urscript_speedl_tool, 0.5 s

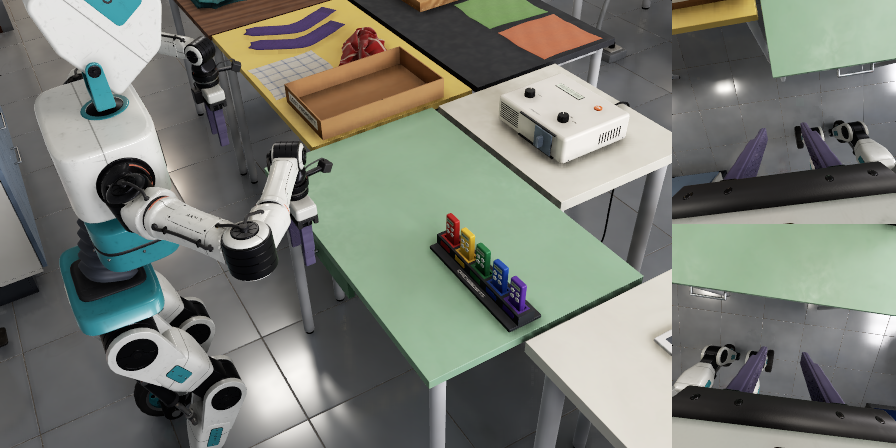R -172 1088 1191, 0 100 0, 45 0 -89, 62. L -424 1088 1690, 0 100 0, 45 0 -89, 62. Base. Camera 1999, -6 65 76, 100 9 0

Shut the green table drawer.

halt
